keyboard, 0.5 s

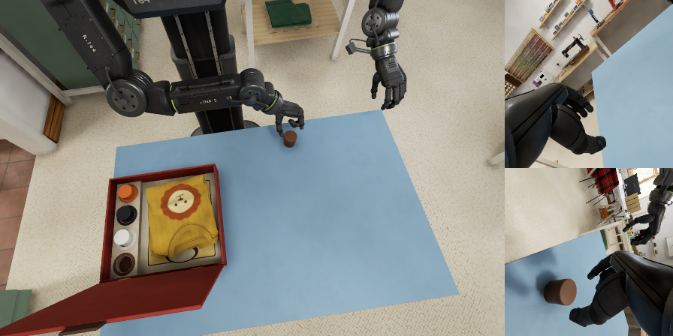R 91 656 411, 16 91 -38, 92 0 39, 34, tips 13 7 104, 13 72 106, 5 36 62, -9 34 55, -18 32 50. L 340 604 470, 9 97 -24, -30 26 92, 40, tips 12 -13 104, 18 -66 105, 3 -66 105, -10 -66 102, -23 -68 92. Base. Camera 1529, -4 91 40, 100 4 0

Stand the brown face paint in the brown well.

R> f26 L> x1
